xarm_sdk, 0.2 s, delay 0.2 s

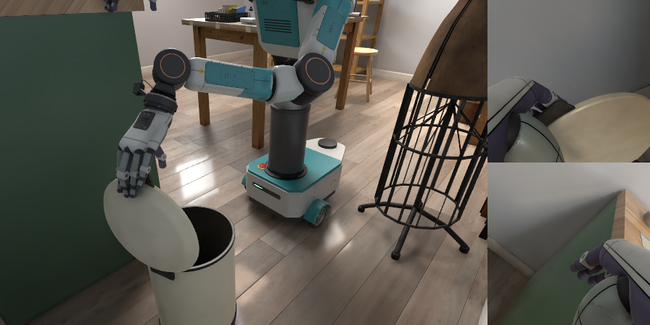R 541 -141 885, 0 0 -100, 100 0 0, 93, tips 15 -10 122, 21 103 119, 4 105 123, -13 105 119, -28 101 98. L 739 176 587, 0 0 -100, -95 -32 0, 93, tips 15 10 122, 21 -104 119, 4 -105 123, -13 -106 119, -28 -102 98. Camera 967 693 916, -62 -61 -49, -71 71 0
right.set_servo_cartesian([541.0, -141.2, 885.0, -179.9, 0.0, 90.0])
right.set_gripper_position(850)
right.move_thumb(14.8, -9.7, 122.0)
right.move_index(21.3, 103.4, 119.1)
right.move_middle(3.9, 105.1, 122.9)
right.move_ring(-12.6, 105.4, 119.5)
right.move_little(-28.4, 101.5, 98.4)
left.set_servo_cartesian([739.1, 175.9, 587.2, -179.9, 0.1, -71.1])
left.set_gripper_position(850)
left.move_thumb(15.0, 9.7, 122.0)
left.move_index(21.3, -103.7, 118.9)
left.move_middle(4.0, -104.9, 122.9)
left.move_ring(-12.6, -105.6, 119.4)
left.move_little(-28.4, -101.5, 98.4)

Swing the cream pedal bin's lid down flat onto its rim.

right.set_servo_cartesian([541.1, -141.1, 885.0, -180.0, 0.0, 90.0])
left.set_servo_cartesian([664.2, 150.4, 585.5, -180.0, 0.0, -71.1])
left.move_index(21.3, -103.4, 119.1)
